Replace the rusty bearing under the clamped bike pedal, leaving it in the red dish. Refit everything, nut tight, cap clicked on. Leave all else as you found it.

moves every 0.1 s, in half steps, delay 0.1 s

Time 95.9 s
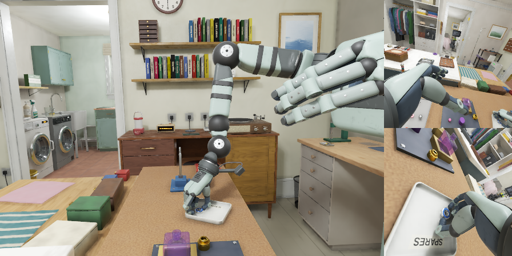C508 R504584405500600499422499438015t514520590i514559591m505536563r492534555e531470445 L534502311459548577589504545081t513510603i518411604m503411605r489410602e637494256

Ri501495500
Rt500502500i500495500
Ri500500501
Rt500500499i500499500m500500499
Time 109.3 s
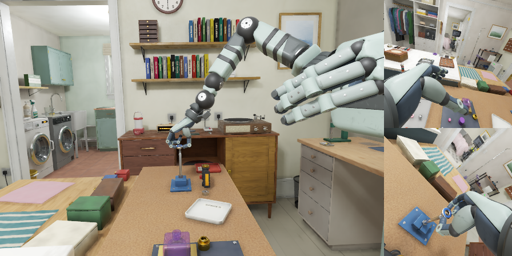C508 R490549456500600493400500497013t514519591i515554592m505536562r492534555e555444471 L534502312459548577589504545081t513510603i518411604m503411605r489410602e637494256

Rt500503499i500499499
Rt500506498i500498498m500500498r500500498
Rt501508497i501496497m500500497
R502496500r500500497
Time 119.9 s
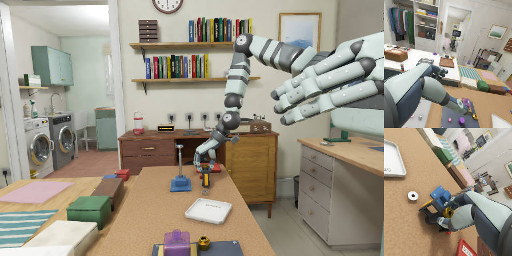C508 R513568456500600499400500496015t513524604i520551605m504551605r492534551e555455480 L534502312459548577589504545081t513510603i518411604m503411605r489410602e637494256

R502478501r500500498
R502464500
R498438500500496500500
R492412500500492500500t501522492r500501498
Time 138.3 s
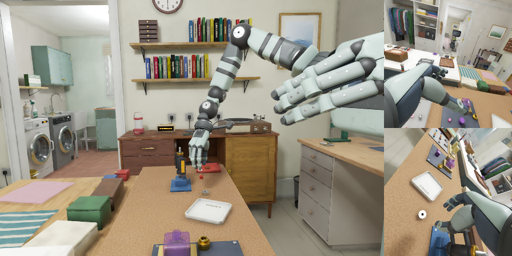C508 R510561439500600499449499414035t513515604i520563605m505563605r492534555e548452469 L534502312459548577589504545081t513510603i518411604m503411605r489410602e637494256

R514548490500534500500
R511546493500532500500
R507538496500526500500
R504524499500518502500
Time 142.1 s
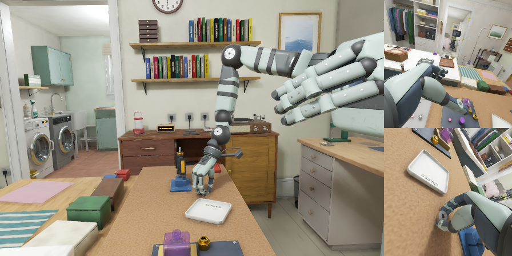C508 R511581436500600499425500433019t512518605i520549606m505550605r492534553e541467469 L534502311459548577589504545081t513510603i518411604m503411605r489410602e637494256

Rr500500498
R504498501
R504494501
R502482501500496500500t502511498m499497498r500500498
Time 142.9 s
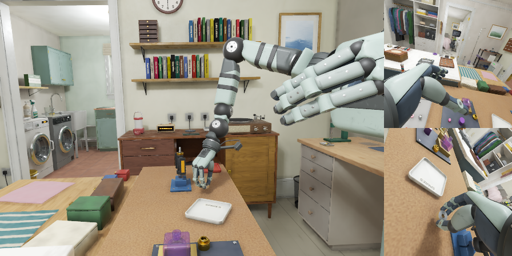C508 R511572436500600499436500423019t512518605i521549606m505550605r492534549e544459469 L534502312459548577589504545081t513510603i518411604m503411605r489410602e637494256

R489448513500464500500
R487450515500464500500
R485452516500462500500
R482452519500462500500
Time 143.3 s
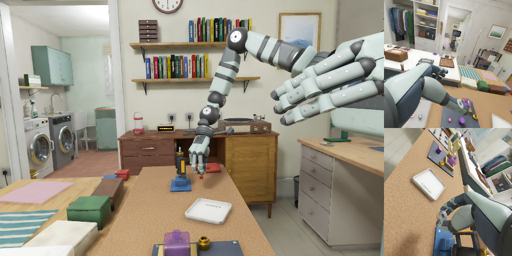C508 R508561439500600499460500408019t512518605i521549606m505550605r492535549e547452468 L534502312459548577589504545081t513510603i518411604m503411605r489410602e637494256

R480454521500464500500
R481458523500464500500
R477460524500464500500
R475460524500464500500
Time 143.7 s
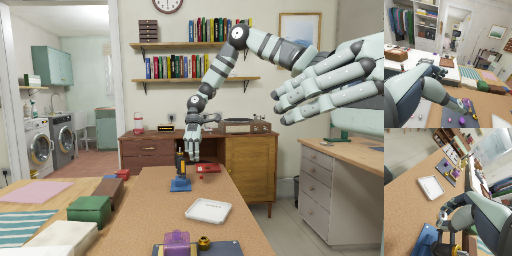C508 R503551444500600499487499401019t512518605i521550606m505550605r492535548e547451467 L534502312459548577589504545081t513510603i518411604m503411605r489410602e637494256

R475462526500464500500
R474466529500464500500
R472468529500462500500
R470472530500464500500
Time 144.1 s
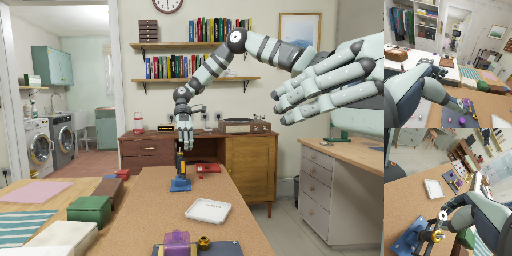C508 R496544451500600499516499401019t512518605i521549606m505550605r492535548e545456468 L534502312459548577589504545081t513510603i518411604m503411605r489410602e637494256

R470480530500466500500
R477492524500472500500
R486502518500480500500
hold
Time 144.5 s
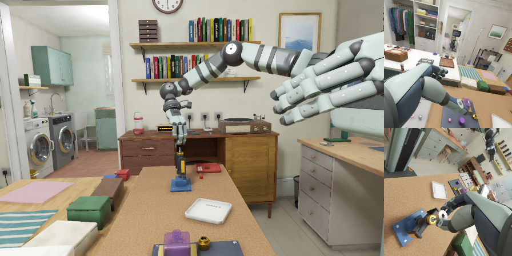C508 R490542456500600499536499407019t512518605i521549606m505550605r492535548e542466470 L534502312459548577589504545081t513510603i518411604m503411605r489410602e637494256

hold
R504498499
Rt503511498i498493497r500501500
hold
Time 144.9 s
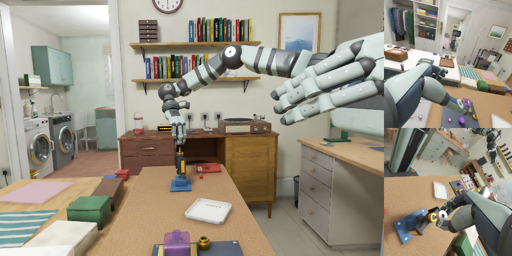C508 R490542456500600499537499407019t512518605i521549606m505550605r492535548e542467470 L534502312459548577589504545081t513510603i518411604m503411605r489410602e637494256

hold
R503504497501498494500t502512498i499492498r500500499
R505510495502498489500t501512498
R503512497502500491500
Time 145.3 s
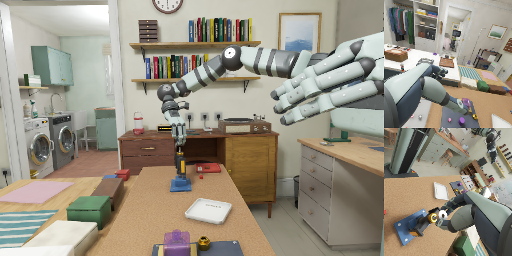C508 R491543456505600500537498407019t513519605i521550606m505550605r492536548e541469470 L534502312459548577589504545081t513510603i518411604m503411605r489410602e637494256

R501510498501500496500i498491497r500501499
R504512499
R504514499
R504516499
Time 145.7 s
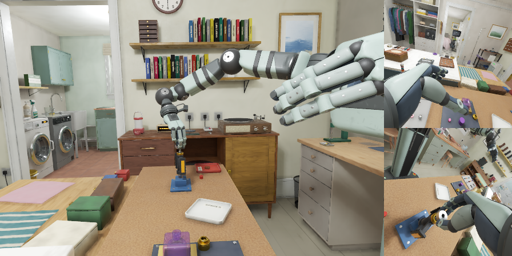C508 R491546456507600500537498407018t512519605i521549606m505550605r492536547e540472469 L534502312459548577589504545081t513510603i518411604m503411605r489410602e637494256

R502514500
Rt502509499i498493498m501498500r500499501
hold
Rt502511498i498493497
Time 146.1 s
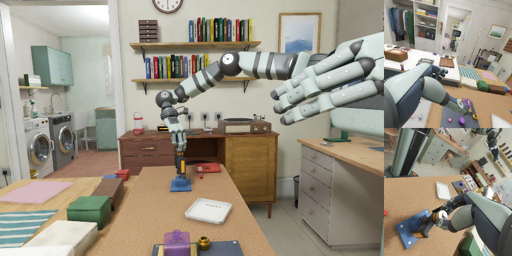C508 R491548456507600500537498407019t512518605i521549606m506550605r492536548e539473469 L534502312459548577589504545081t513510603i518411604m503411605r489410602e637494256

Rt503512498m500498499
Rt503513497i498493497
Rr500501499
Rm500497499
hold
R502500500500504500500i498492497
R502500500500516500500t502513497i498491497
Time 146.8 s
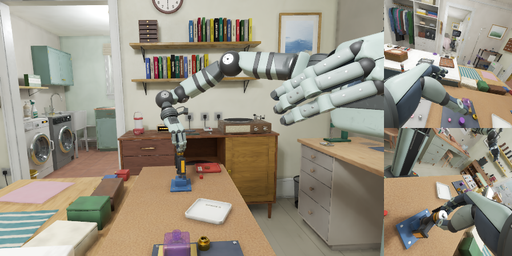C508 R491548456507600500536498407018t512519605i520549606m506550605r492536547e540473469 L534502312459548577589504545081t513510603i518411604m503411605r489410602e637494256

R502500500500530500500
R502500500500536500500
R502500500500538500500
R502500500500538500500
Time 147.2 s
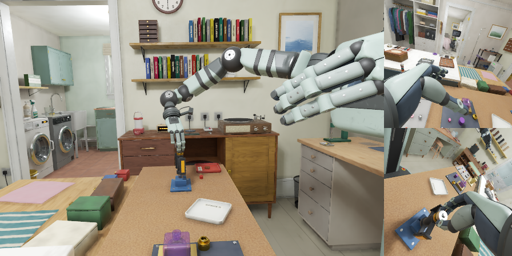C508 R491548455507600499512498401018t512518605i520549606m506550605r492536547e542468472 L534502312459548577589504545081t513510603i518411604m503411605r489410602e637494256

R502500500498536500500
R502500501502534508500
R503498503505534513500
R501498504504544509500e525460509
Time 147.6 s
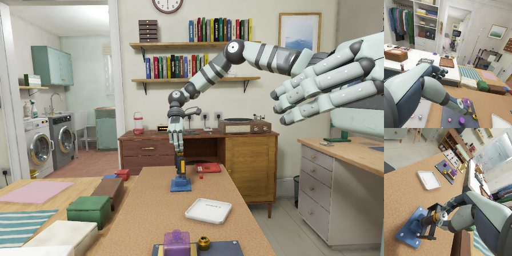C508 R490548455501600499485499401018t511519605i521549606m506550605r492536547e546459473 L534502312459548577589504545081t513510603i518411604m503411605r489410602e637494256

R499500506500558502500
R499500506500576500500
R499500506500592500500
R501500506500600500500
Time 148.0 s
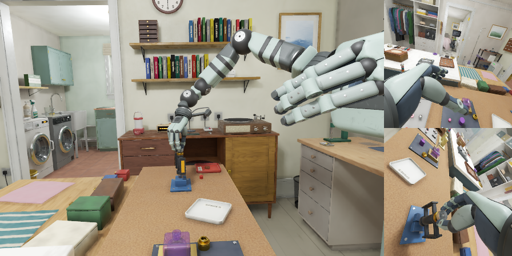C508 R490548456500600499434499424018t512519605i521550606m506551605r492536547e553451475 L534502311459548577589504545081t513510603i518411604m503411605r489410602e637494256

R501500506500602500500t504512498i498491497m499495498
R501500504500602500500
R503500503500600500500
R502498501500598500500
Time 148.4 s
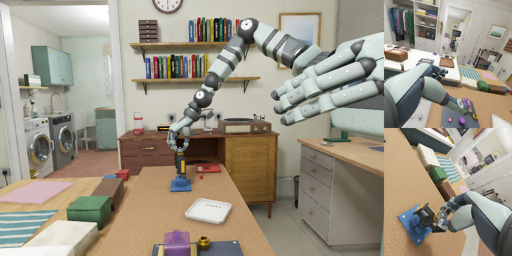C508 R490548457500600499400500501018t513520605i521550606m505550605r492536547e555443470 L534502312459548577589504545081t513510603i518411604m503411605r489410602e637494256

R502500500500596498500
R503500497500598498500
R503498497500600500500
R501500498500600500500
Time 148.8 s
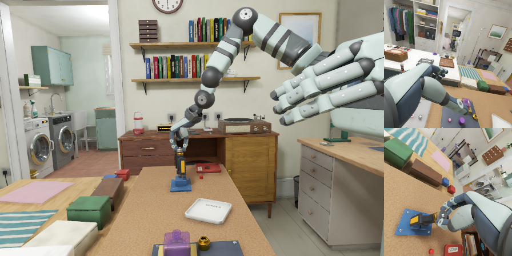C508 R490548457500600499421501562018t513520605i521550606m505550605r492536547e546441451 L534502312459548577589504545081t513510603i518411604m503411605r489410602e637494256

R501500498498600500500t501512497i497489496m500496498
R501500498498600500500
R501500498500602498500
R501500498500602498500
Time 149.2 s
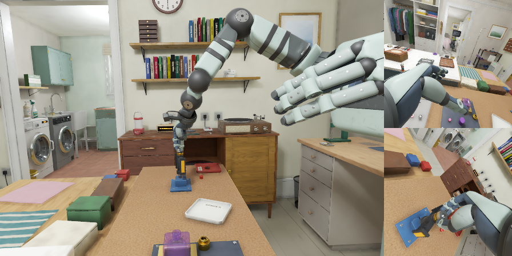C508 R490548457500600500486500599018t512519605i520549606m505551605r492536547e538450437 L534502311459548577589504545081t513510603i518411604m503411605r489410602e637494256

R501500498498602500500
R504500499498602500500t504512498i498491497
R504500499498600499500e470596450
R501502498496596499500e478600450
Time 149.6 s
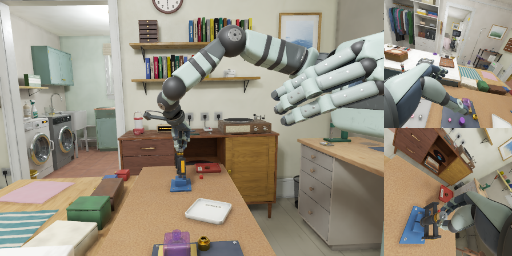C508 R491548458501600500559499581018t511519605i520548606m505550605r492536547e531467428 L534502311459548577589504545081t513510603i518411604m503411605r489410602e637494256

R499502494497586503500e486584468
R499500494496586501500e489574498
R499500494496594499500e495564532
R499502494498598499500i498491497m500493498e494540555
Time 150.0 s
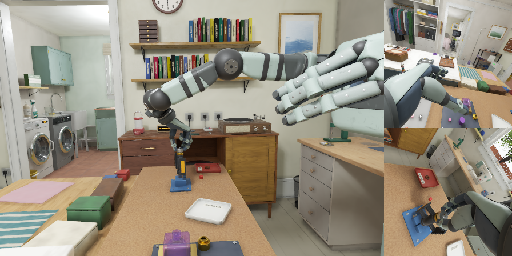C508 R491548457500600500597500523018t512521605i520550606m505552605r492536547e529482428 L535502311459548577589504545081t513510603i518411604m503411605r489410602e637494256

R499502496498600500500e500518568
R499502496496600501500e502504571
R499502496496600501500e508496568
R497502497496590501500
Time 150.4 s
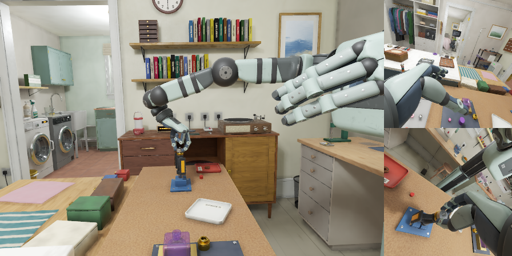C508 R491548456500600500586500450018t514521605i520551606m505551605r492536547e529483442 L535502311459548577589504545081t513510603i518411604m503411605r489410602e637494256

R497500497496574501500t499510497
R500500498498550500500
R500502498498522500500
hold
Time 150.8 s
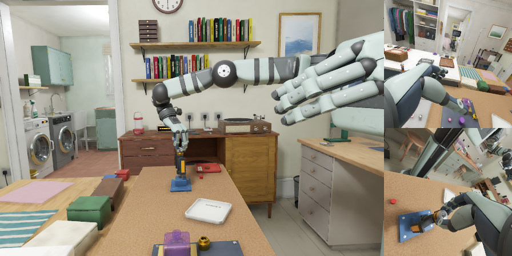C508 R491548456501600500561499420018t514520605i520550606m505550605r492536547e530484448 L534502311459548577589504545081t513510603i518411604m503411605r489410602e637494256

hold
R498500500
R498500500499498502500
hold
Rt498511498m500496498
hold
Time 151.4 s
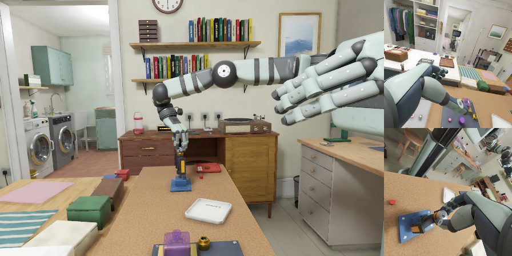C508 R491548456501600500560500420018t513520605i520550606m505551605r492536547e530484448 L534502311459548577589504545081t513510603i518411604m503411605r489410602e637494256

Rt499506499i499495498m500498499
R496500501t501500500i500499500m500499500
R497500503499494502500t501499500i500501500m500501500
R497502503499492502500
R499500502499480502500t500498500i499500500
R500500502498456500500m500501500
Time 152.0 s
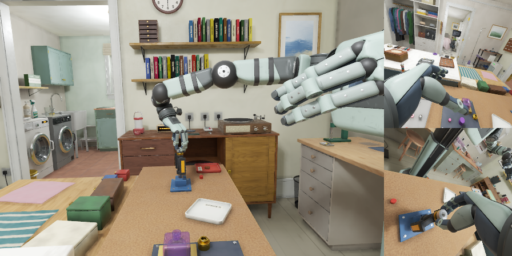C508 R490548456501600500563500423021t514519605i521554607m505552606r492536547e530484447 L534502311459548577589504545081t513510603i518411604m503411605r489410602e637494256

R502500501498428500500t500495500i499503499m500505500
R502500501499406502500t499493499i499508497m500511499r500499504
R502498501499396502500t499494500i499512497m500513499
R502496501500394502500t499497500i499511497m500507500r500499504
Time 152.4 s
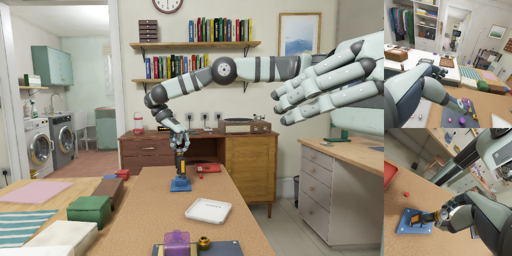C508 R490549456500600499595500470033t514514604i520559605m505559605r492536549e529479438 L534502312459548577589504545081t513510603i518411604m503411605r489410602e637494256

R503496503500392502500t499501500i500504500r500499504
R505498503500394500500t499503500i501499501m500499500r500499504
R503498503502394500500r500499504
R501498504502394501500t500502500i500498501
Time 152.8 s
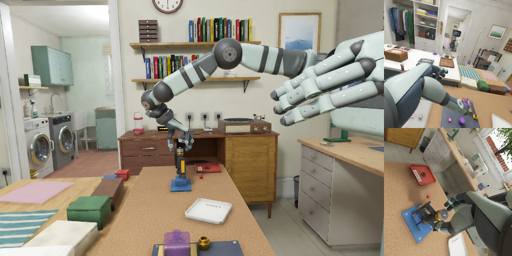C508 R490548456500600499587500549038t513514605i520565605m505564605r492534554e531465424 L534502311459548577589504545081t513510603i518411604m503411605r489410602e637494256

R500498502500394502500
R500500502500394500500i500499500e534448445
R500500502500394502500
R500498502500394502500
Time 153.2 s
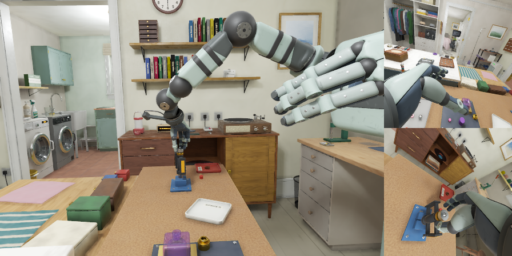C508 R490548457501600499523501597036t513515605i520564605m505564605r492534555e539453413 L534502311459548577589504545081t513510603i518411604m503411605r489410602e637494256

R500498502500396502500
R500500502500396502500
R500500500500394502500
R500500502500394502500
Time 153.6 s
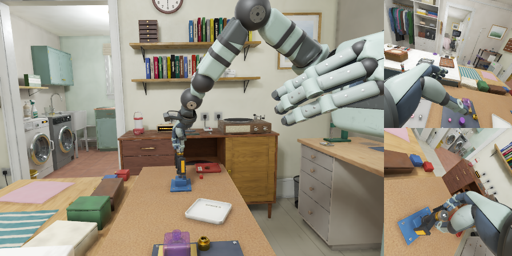C508 R490548456501600499446501584036t513515605i520563605m505564605r492534555e543445412 L534502311459548577589504545081t513510603i518411604m503411605r489410602e637494256

R500498502500394502500e495484565
R499498504500396502500
R501500504500396502500
R501500504500394502500
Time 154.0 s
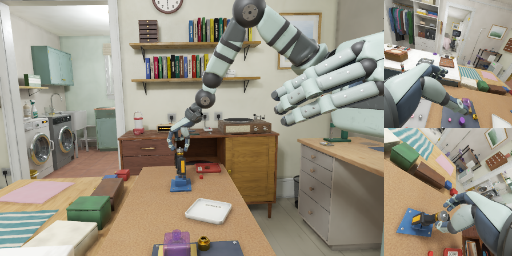C508 R490548456501600499402501520036t513515605i520563605m505564605r492534555e542443430 L534502311459548577589504545081t513510603i518411604m503411605r489410602e637494256

R501500504500394502500
R500500502500392502500
R502500501500392500500
R502500501500392500500
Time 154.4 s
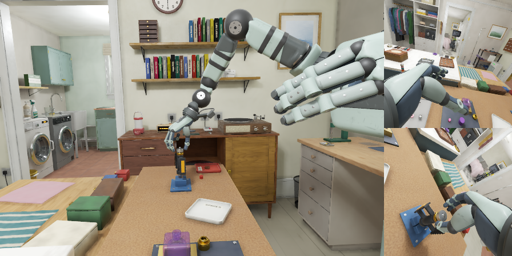C508 R490548456500600499418499443036t513515605i520563605m505564605r492534555e539451450 L534502312459548577589504545081t513510603i518411604m503411605r489410602e637494256

R503500497500394500500
R505502497500396500500e496576569
R506500499500404502500e505572575
R503496503500418502500e509572564
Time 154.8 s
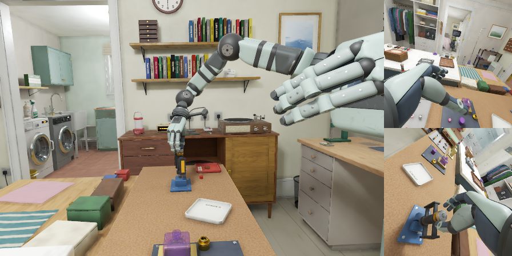C508 R490549456501600499484499401036t513515605i520563605m505564605r492534555e538466464 L534502311459548577589504545081t513510603i518411604m503411605r489410602e637494256

R503496503500442502500
R505498503500472500500
R504498499
hold
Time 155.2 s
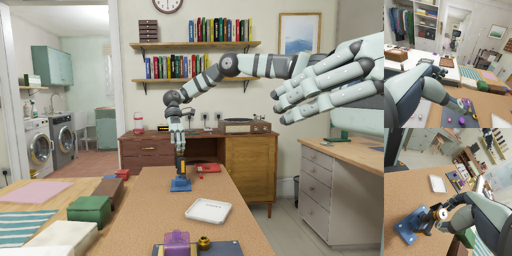C508 R490548457500600499520499402036t513515605i520563605m505564605r492534555e539475469 L534502312459548577589504545081t513510603i518411604m503411605r489410602e637494256

hold
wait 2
R504498499
hold
hold
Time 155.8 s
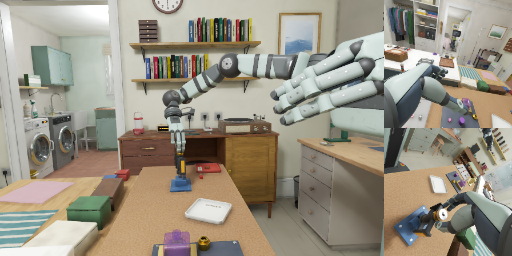C508 R490548456500600499519499402036t513515605i520563605m505564605r492534555e539474469 L534502312459548577589504545081t513510603i518411604m503411605r489410602e637494256

Rt500501500i500499500
R504500499500502500500t500504500i500496500m500496500
R504500499500504500500t500505500i500495500
R504498499500510500500t500505500i500495500m500496500
R501498498500530500500t500505500i500495500m500496500
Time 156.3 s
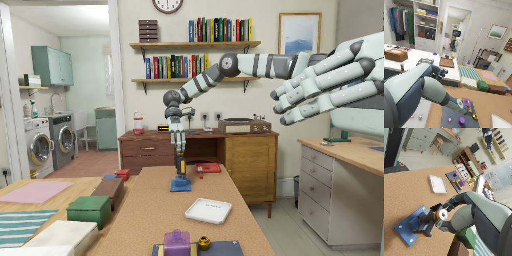C508 R490548456500600499517499401029t513518605i520559605m505561605r492534555e539473469 L534502312459548577589504545081t513510603i518411604m503411605r489410602e637494256

R501498498500554500500t500504500i500495500m500496500
R502498500500580500500t500499500i500495500m500496500
R502496501500600500500i500495500m500496500
R502496501500606500500i500495500m500496500
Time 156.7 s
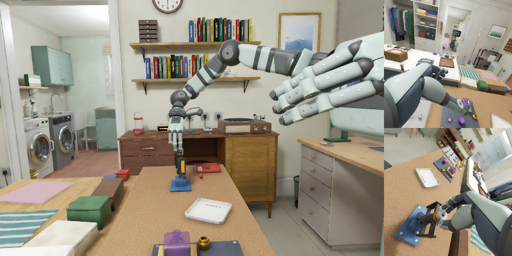C508 R490548456500600499469499405023t512519605i520554605m505556605r492534555e541457461 L534502312459548577589504545081t513510603i518411604m503411605r489410602e637494256

R502498501500606500500m500496500e524428463
R500500502500608500500i499500500m500496501
R500500502500606500500m500496501
R500500502500604500500t501506499i499496499m500499499
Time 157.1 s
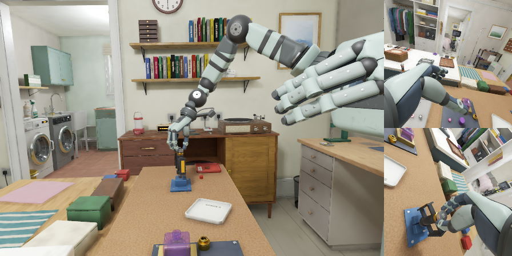C508 R490548456500600499409500458021t512518605i520552606m505552606r492534555e545443451 L534502311459548577589504545081t513510603i518411604m503411605r489410602e637494256

R502500501500602498500t501510498i499493498m500498497r500500498
R502498501500600498500t501512498i499493498m500496497
R502498500500602500500r500500497
R502500500500604500500
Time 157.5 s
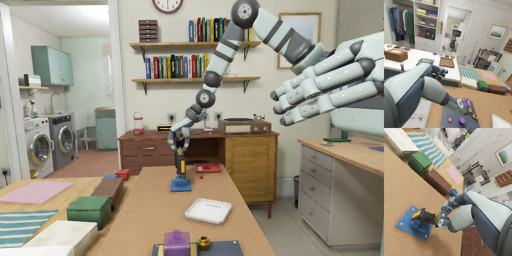C508 R490548456501600499406501533019t512521604i520551606m505553605r492534554e545439432 L534502311459548577589504545081t513510603i518411604m503411605r489410602e637494256

R502500501500606500500t502509498m500495498r500500498
R502500501498608500500i499493498r500500498
R502500501498608499500r500500498
R502500501500608498500
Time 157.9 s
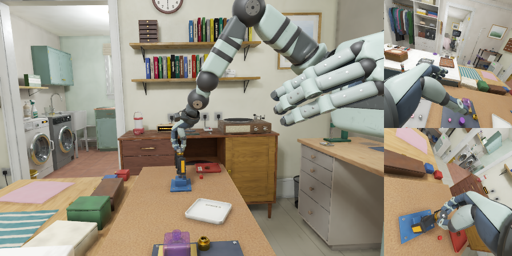C508 R490548457500600499459501591018t512521604i520551606m505553605r492534551e542445420 L534502311459548577589504545081t513510603i518411604m503411605r489410602e637494256

R502500500500608498500r500500498
R502500500498608499500
R504500499498608500500
R504500499498608500500t503509498r500501498
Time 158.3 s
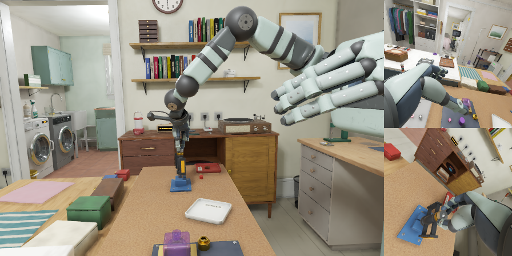C508 R491548457500600500539500592018t512521604i520551606m505553605r492534549e534458422 L534502311459548577589504545081t513510603i518411604m503411605r489410602e637494256

R502502500498608499500
R501502498498606499500e474588531
R501500496498606500500
R501502498496606501500i499492497r499501499
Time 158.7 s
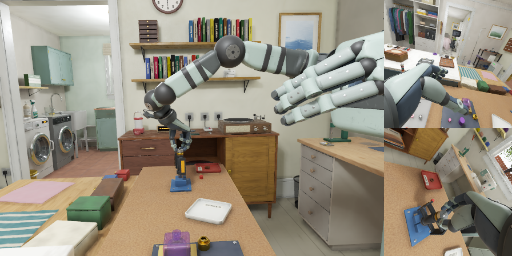C508 R491548457500600500594500535018t513522604i520552606m505553605r492535548e529475429 L534502311459548577589504545081t513510603i518411604m503411605r489410602e637494256

R501502498496606501500e496546571
R500500498498606500500e502528569
R500500498498606500500t500508498m500497499e505520567
R500500500496592501500
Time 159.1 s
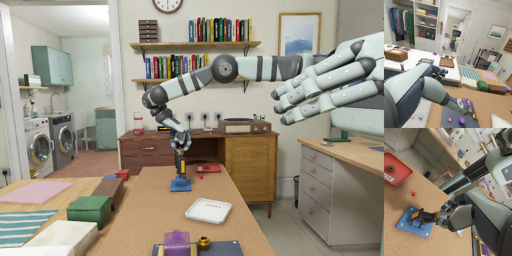C508 R491548456500600500590500456018t514522604i521552606m505552605r491536547e529482443 L534502312459548577589504545081t513510603i518411604m503411605r489410602e637494256

R500500500496574501500
R500500500498544500500
R500500500
hold
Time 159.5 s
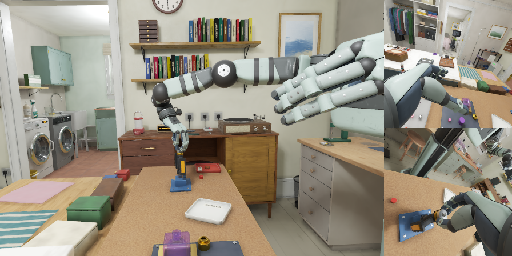C508 R490548456500600499561499420018t514521604i521552605m505552605r491536547e530484448 L534502312459548577589504545081t513510603i518411604m503411605r489410602e637494256

hold
hold
Rt500506499i498495499m500499500
Rt500501500i500499500m500499500
R500500500500494500500t500499500i500501500m500501500
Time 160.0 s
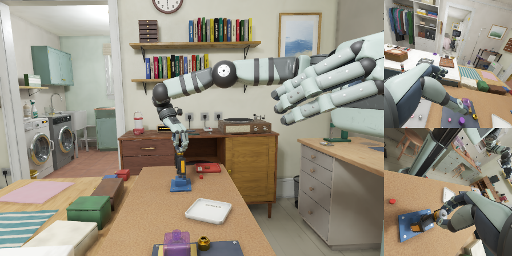C508 R490548456500600499560499420019t514521604i521552606m505552605r491536547e530484448 L534502312459548577589504545081t513510603i518411604m503411605r489410602e637494256

R500500500500488500500
R502500501499468502500t500499500i500501500m500502500
R504500501499444502500t500499500m500502500
R504500501500420502500t500496500i500503500m500504500
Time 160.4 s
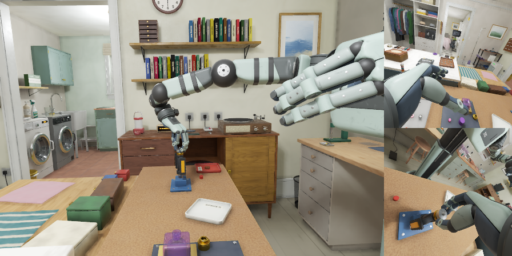C508 R490549455500600499578499437022t514519605i522554606m505554605r491536547e529482445 L534502312459548577589504545081t513510603i518411604m503411605r489410602e637494256

R503498503500404502500t499493500i499511499m500509500r500499503
R503498503500398502500t499495500i499511498r501498505
R503498503500396502500t499498500i499507499r501498506
R503496503502396500500t499501500i499501500r501499505
